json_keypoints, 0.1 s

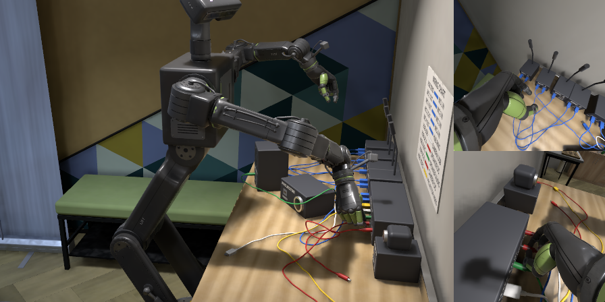R 548 -98 31, 42 6 -91, -4 -100 -8, 0, tips 17 36 107, 18 56 109, 6 45 62, -10 43 56, -22 42 51. L 418 390 292, 29 -47 -83, -60 -77 23, 13, tips 15 -27 124, 15 -67 125, 7 -43 74, -10 -40 66, -21 -39 60. Base. Camera 454 -1558 794, -21 91 -35, 98 22 0
{"right": {"points": [497.7, -104.8, 139.5, 548.6, -88.1, 31.6, 547.7, -108.0, 30.0], "thumb": [17.4, 36.2, 106.5], "index": [18.5, 56.0, 108.7], "middle": [6.3, 44.9, 62.2], "ring": [-9.8, 43.0, 55.7], "little": [-21.8, 42.0, 50.8]}, "left": {"points": [382.7, 447.1, 391.7, 407.8, 377.7, 295.6, 427.7, 403.2, 288.1], "thumb": [15.0, -26.9, 124.4], "index": [14.8, -66.6, 125.4], "middle": [6.6, -43.4, 73.9], "ring": [-10.0, -40.0, 65.7], "little": [-21.5, -39.5, 59.5]}, "base": [0.0, 0.0, 0.000]}

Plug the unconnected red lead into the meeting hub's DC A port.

{"right": {"points": [501.1, -108.3, 140.3, 552.4, -91.8, 32.6, 551.4, -111.7, 31.0], "thumb": [22.5, 65.4, 83.4], "index": [25.6, 28.4, 84.4], "middle": [6.3, 44.2, 62.4], "ring": [-9.9, 43.2, 55.3], "little": [-21.2, 41.3, 51.1]}, "left": {"points": [383.3, 446.6, 391.6, 408.4, 377.3, 295.5, 428.1, 402.7, 288.0], "thumb": [15.1, -26.2, 124.2], "index": [14.4, -66.8, 125.4], "middle": [6.5, -43.6, 73.9], "little": [-21.3, -39.5, 59.6]}}
